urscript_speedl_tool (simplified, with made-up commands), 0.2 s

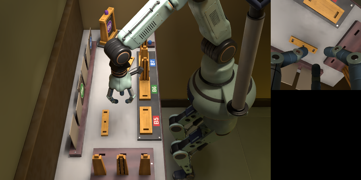R -62 882 731, 1 100 2, 1 2 -100, 35, tips 0 -25 147, 22 13 146, -21 13 147. Base. Camera 1095, 0 75 66, 100 1 0

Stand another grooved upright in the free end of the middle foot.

speedl(in_tool([-0.102, 0.263, -0.003, 0.01, -0.03, 0.04]), a=5)
rq_move(194)
set_thumb([0.000, 0.000, 0.000])
set_index([0.000, 0.000, 0.000])
set_middle([0.000, 0.000, 0.000])
set_base([0.000, 0.000, 0.00])
